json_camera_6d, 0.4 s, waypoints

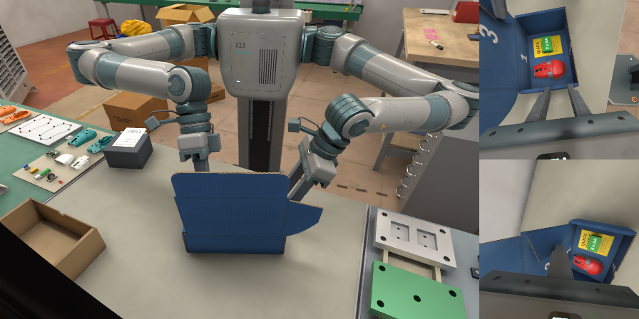R -67 106 573, 13 98 18, 6 -19 98, 0. L 117 99 678, -38 71 59, 3 -63 78, 44. Base. Camera 595, -1 -78 -63
{"right": {"position": [-0.067, 0.106, 0.573], "rotation": [-0.990, 0.117, 0.084, 0.061, -0.189, 0.980], "gripper": 0.000}, "left": {"position": [0.117, 0.099, 0.678], "rotation": [-0.925, -0.312, -0.215, 0.031, -0.627, 0.779], "gripper": 0.044}, "base": [0.000, 0.000, 0.000]}

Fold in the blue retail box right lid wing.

{"right": {"position": [-0.083, 0.078, 0.611], "rotation": [-0.989, 0.119, 0.085, 0.061, -0.189, 0.980], "gripper": 0.000}, "left": {"position": [0.118, 0.108, 0.685], "rotation": [-0.933, -0.297, -0.204, 0.031, -0.631, 0.775], "gripper": 0.044}, "base": [0.000, 0.000, 0.000]}
